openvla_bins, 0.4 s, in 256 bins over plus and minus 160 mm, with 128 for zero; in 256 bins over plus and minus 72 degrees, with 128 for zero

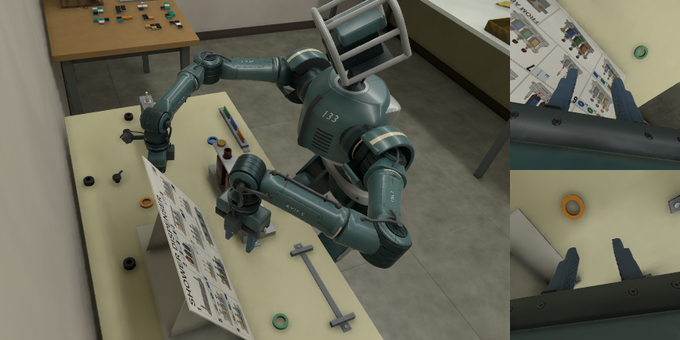R -282 18 1246, -8 71 70, -9 -70 71, 47. L -34 157 938, -9 72 69, 81 46 -36, 47. Base. Camera 995, 9 -72 -69

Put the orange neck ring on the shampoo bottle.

98 154 126 128 124 124 109 128 128 128 128 128 128 109 128 128 128
